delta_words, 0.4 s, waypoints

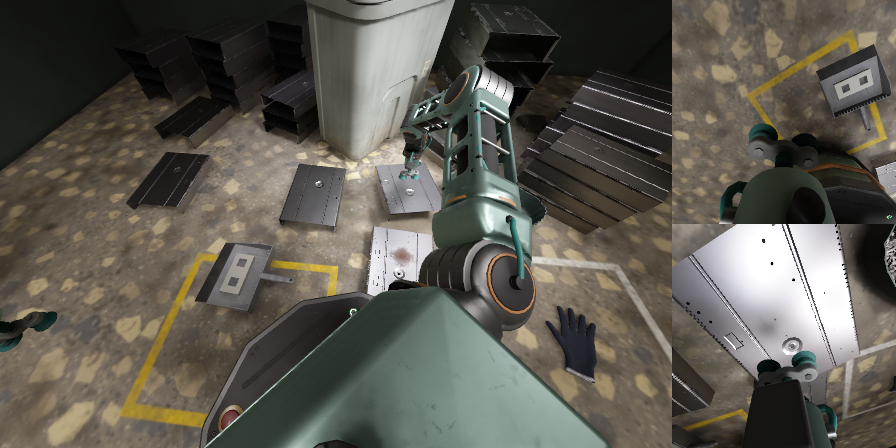R 293 648 661, 11 99 -6, 99 -12 -11, 40. L -520 417 61, 0 100 0, 78 0 63, 40. Camera 813, 0 83 56, 100 0 0

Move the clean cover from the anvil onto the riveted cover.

R right 22 down 33 away 13 cw 3 L right 0
